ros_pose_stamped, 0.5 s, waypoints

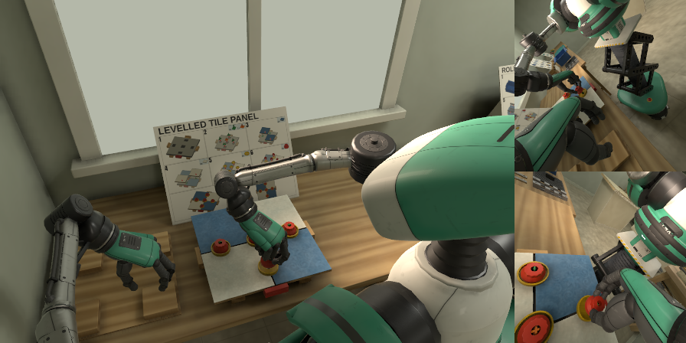R 396 57 104, 1 0 -100, -87 -49 -1, 22, tips 15 26 124, 24 62 125, 5 65 125, -10 43 56, -22 42 51. L 438 340 157, 1 1 -100, 44 90 1, 42, tips 15 -18 124, 24 -75 126, 6 -75 125, -10 -40 66, -21 -39 60. Base. Camera -77 410 798, 66 -45 -60, -56 -83 0
right_pose: {position: {x: 0.3961, y: 0.0568, z: 0.1043}, orientation: {x: -0.864, y: 0.504, z: -0.005, w: 0.002}}
right_gripper: {position: 0.0219}
right_thumb: {thumb_x: 0.0152, thumb_y: 0.0263, thumb_z: 0.1244}
right_index: {index_x: 0.0242, index_y: 0.0617, index_z: 0.1248}
right_middle: {middle_x: 0.0054, middle_y: 0.0648, middle_z: 0.1251}
right_ring: {ring_x: -0.0105, ring_y: 0.0425, ring_z: 0.0559}
right_little: {little_x: -0.0219, little_y: 0.0419, little_z: 0.0510}
left_pose: {position: {x: 0.4384, y: 0.3399, z: 0.1571}, orientation: {x: 0.227, y: 0.974, z: 0.004, w: 0.004}}
left_gripper: {position: 0.0419}
left_thumb: {thumb_x: 0.0151, thumb_y: -0.0183, thumb_z: 0.1242}
left_index: {index_x: 0.0238, index_y: -0.0754, index_z: 0.1256}
left_middle: {middle_x: 0.0060, middle_y: -0.0749, middle_z: 0.1248}
left_ring: {ring_x: -0.0099, ring_y: -0.0400, ring_z: 0.0663}
left_little: {little_x: -0.0210, little_y: -0.0388, little_z: 0.0596}
base: {forward: 0.0000, left: 0.0000, turn_left: 0.000}

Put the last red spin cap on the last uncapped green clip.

right_pose: {position: {x: 0.3966, y: 0.0574, z: 0.0910}, orientation: {x: -0.863, y: 0.505, z: -0.002, w: -0.003}}
right_gripper: {position: 0.0071}
right_thumb: {thumb_x: 0.0153, thumb_y: 0.0379, thumb_z: 0.1222}
right_index: {index_x: 0.0224, index_y: 0.0564, index_z: 0.1235}
right_middle: {middle_x: 0.0054, middle_y: 0.0580, middle_z: 0.1224}
right_ring: {ring_x: -0.0107, ring_y: 0.0428, ring_z: 0.0555}
right_little: {little_x: -0.0213, little_y: 0.0411, little_z: 0.0517}
left_pose: {position: {x: 0.4384, y: 0.3401, z: 0.1570}, orientation: {x: 0.227, y: 0.974, z: 0.003, w: 0.000}}
left_gripper: {position: 0.0414}
left_thumb: {thumb_x: 0.0144, thumb_y: -0.0183, thumb_z: 0.1242}
left_index: {index_x: 0.0238, index_y: -0.0753, index_z: 0.1256}
left_ring: {ring_x: -0.0100, ring_y: -0.0407, ring_z: 0.0655}
left_little: {little_x: -0.0207, little_y: -0.0387, little_z: 0.0596}
base: {forward: -0.0002, left: -0.0002, turn_left: 0.000}
